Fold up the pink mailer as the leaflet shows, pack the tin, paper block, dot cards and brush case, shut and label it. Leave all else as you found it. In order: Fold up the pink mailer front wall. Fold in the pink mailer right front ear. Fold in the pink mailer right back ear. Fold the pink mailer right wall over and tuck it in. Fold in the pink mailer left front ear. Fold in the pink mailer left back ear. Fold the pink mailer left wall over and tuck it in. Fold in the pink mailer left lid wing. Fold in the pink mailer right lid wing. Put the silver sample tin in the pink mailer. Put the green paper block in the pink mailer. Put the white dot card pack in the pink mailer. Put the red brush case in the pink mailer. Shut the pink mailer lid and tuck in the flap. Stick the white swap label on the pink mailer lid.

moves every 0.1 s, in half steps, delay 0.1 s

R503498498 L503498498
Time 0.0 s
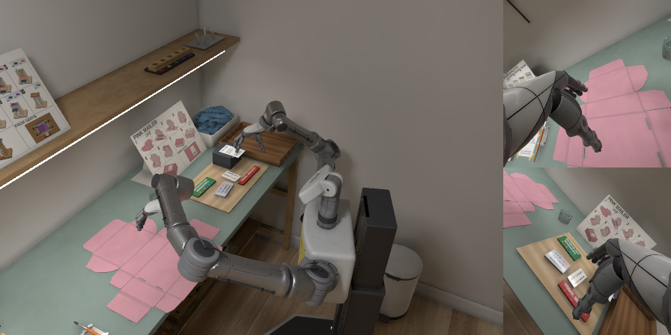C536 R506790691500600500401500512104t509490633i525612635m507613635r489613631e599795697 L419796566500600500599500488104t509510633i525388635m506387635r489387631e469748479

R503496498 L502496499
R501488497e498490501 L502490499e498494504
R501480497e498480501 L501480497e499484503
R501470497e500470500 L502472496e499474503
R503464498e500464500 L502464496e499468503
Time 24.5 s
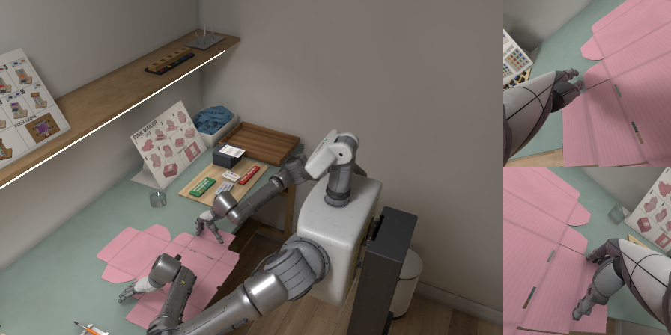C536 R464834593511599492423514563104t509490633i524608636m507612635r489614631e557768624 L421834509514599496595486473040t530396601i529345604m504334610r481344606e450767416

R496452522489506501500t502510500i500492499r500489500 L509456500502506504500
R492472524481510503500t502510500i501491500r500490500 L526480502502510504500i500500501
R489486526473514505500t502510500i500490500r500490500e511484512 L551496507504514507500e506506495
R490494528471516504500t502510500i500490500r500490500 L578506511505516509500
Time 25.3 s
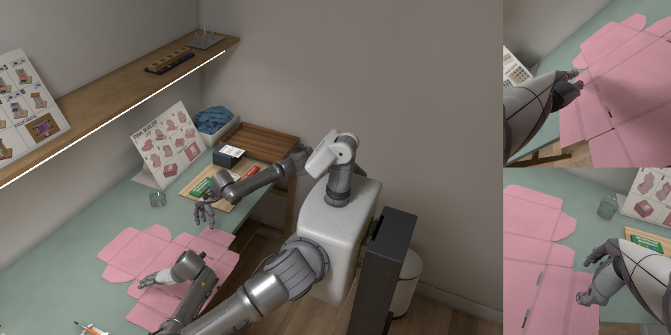C536 R460824602504593463432530568070t513514634i525588635m507612636r489590632e561761629 L440827513505600499591495459040t530396601i529345605m504334610r481343605e453770414

R487498518478514505500t500502500i500496500m500497500r500495500 L610516516503514505500e526546524
R487498518478514505500m500495500r500495500 L610518516503514505500e531550529
R485498519478514505500m500491500r500496500 L610516516505514504500e534550530
R482498521476514506500m500490500r500496500 L610518516505514506500e537550532
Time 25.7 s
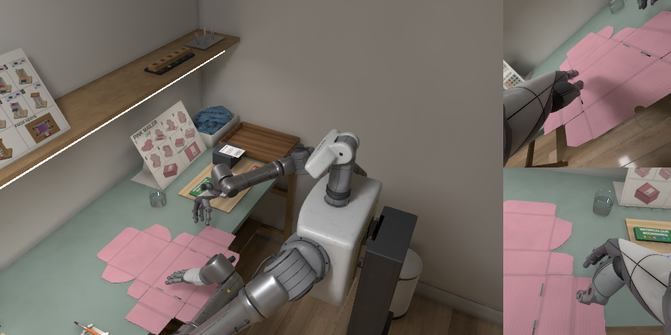C536 R456824605497585448438539568061t513517634i525584636m507606636r489589632e563762630 L463830517500600501586501450040t530396601i529345605m504334610r481343605e459780418

R479498520476514506500m500490500 L609520515504514507500e538550534
R477500521473516505500m500489500 L601526512504516507500e537544532
R472498524471518506500m500489500 L590528512504518507500
R470500525470518507500t500507499i500495499m500499499 L565530508504516507500
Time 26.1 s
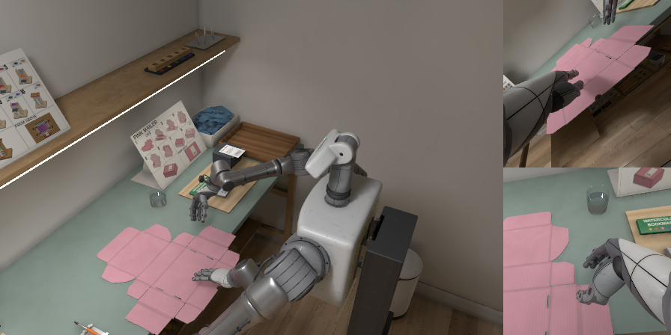C536 R451824609488574434443550566055t513517634i525584636m506592636r489585632e562763629 L485834521495600505581507441040t530396601i529345605m504334610r481343605e467790425

R467500524470518507500t502521496i499488498m500498499 L538530503503514505500
R465500523470518507500t500499500i500501500m500497500 L515536499504510503500
R462500522470520507500 L504542498e503500492
R460502523469520505500 L501544497e504502495
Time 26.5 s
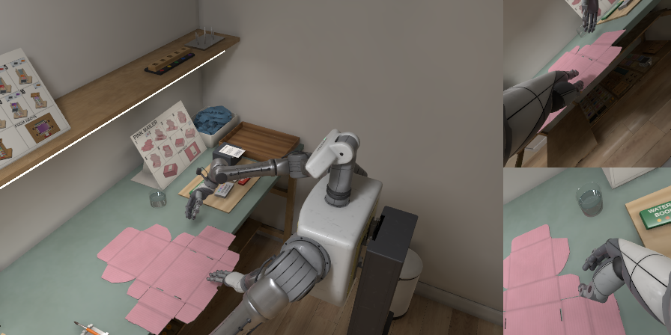C536 R444823614476556421449562560036t515530632i524577634m506587635r489585632e558765626 L494841522490599507574512434040t530396601i529345605m504334610r481343605e471794426

R458504524469518505500m500499500 L499540498e505504497
R456502523470518507500 L499538498e506504499
R456502523470518507500 L499536498m500501501
R465502516475516504500 L501528497499500498500m500502502
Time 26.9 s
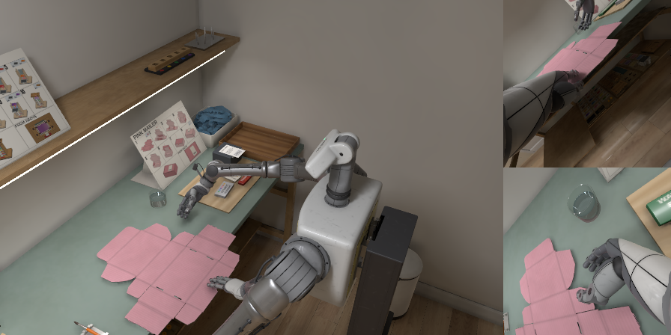C536 R434823619463536414453573550050t513518634i525583635m506584635r489585632e549768621 L494850522490599508574513433041t530396601i529345605m505333608r481343605e473795425

R482500505
R497498499 Lm500502503
Lm500502503
hold
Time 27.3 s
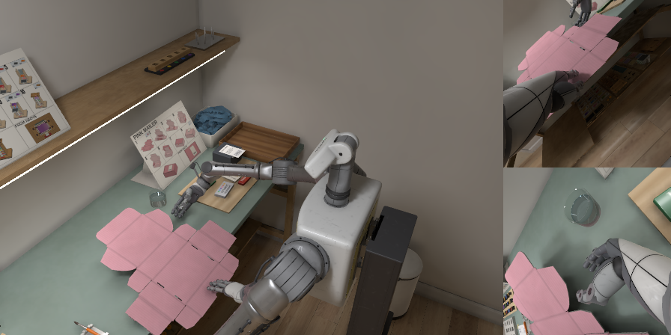C536 R429824621457525413455578545050t513518634i525583635m506584635r489585632e543768617 L493853522491599508574512433040t530396601i529345605m505333609r481343605e474796425

Lm501501501
R498496492
R493494461500502500500 Lm501502501
R483492425 Lm500503503
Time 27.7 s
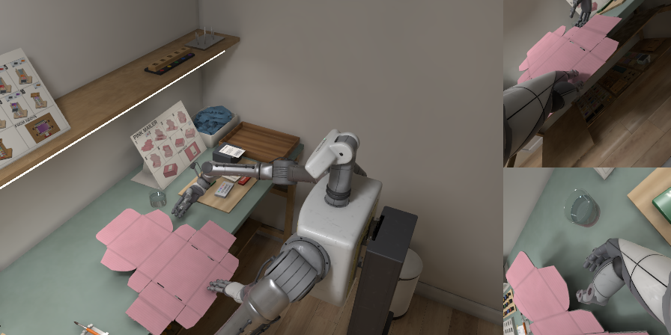C536 R429824621457526413455577545050t513518634i525583635m506584635r489585632e543768617 L494853522491599508574512433040t530396601i529345605m505333609r481343605e474796425

R470494405 Lm500503503
R456494403 Lm500503504
R455498420e466506475 Lm500503504
R463496438e468500478 L499496503
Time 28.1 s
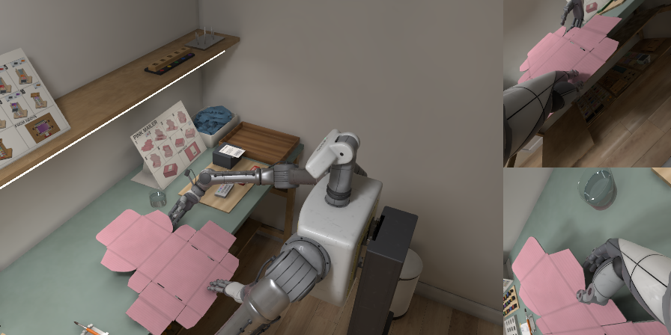C536 R423823605456526414456577545050t513518634i525583635m506584635r489585632e543772615 L494853522491599508574512433040t530396601i529345605m505334609r481343605e474796425

R481490467503500501500 L501466515496500497500m500503503
R496484484504500503500 L501436531495500496500e479488538
R505484497 L495428546495502496500m500500499e472484553
R506488499503500501500 L482436552495502496500m500498498e471482556
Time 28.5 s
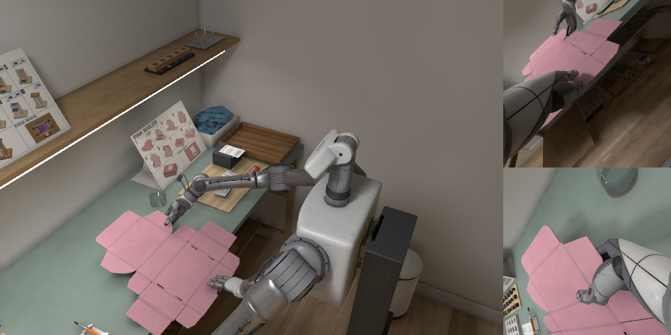C536 R418821596456527414455577546050t513518634i525584635m506584635r489585632e540772613 L493847525492599506574510433038t530396601i529345605m505337613r481343605e472795429

R502492499 L451456553m500497497e464474544
R501494497 L420474549e457462530
L402486545e456456519
L402492542e460460514
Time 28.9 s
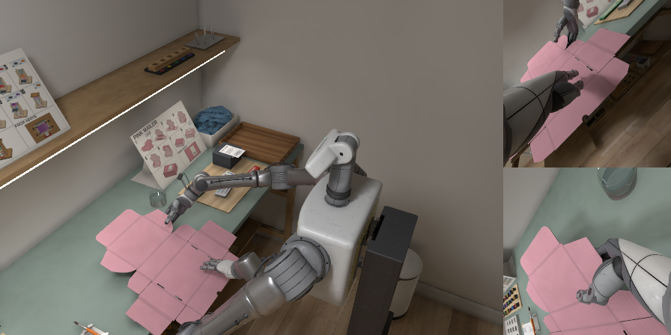C536 R418820596456527414455576547050t513518634i525584635m506584635r489585632e541771614 L484838536495600504573507432040t530396601i529345605m505334610r481343605e465790438

L416502538e471468513
R504496498501500502500 L434516533e482480514
R504494495505498502500 L458526520
R506492495508498503500 L483532507
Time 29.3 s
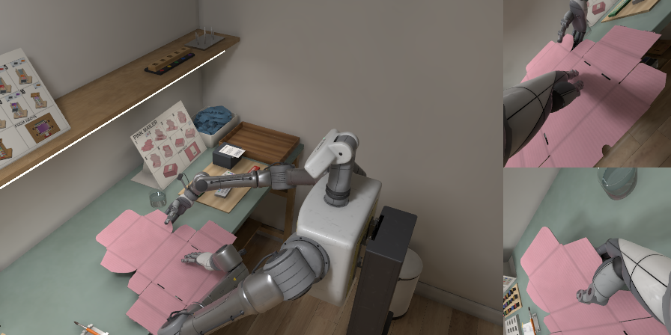C536 R418820596456527414455576547050t513518634i525584635m506584635r489585632e541771614 L466839544495600504573506432040t530396601i529345605m505334610r481343605e458783441

R509486491511498503500 L497538499
R516480487514498504500 L501544497m500501501
R528464481515494512500 L501536497
R542450476517490523500 L501522497i500503503m500503504
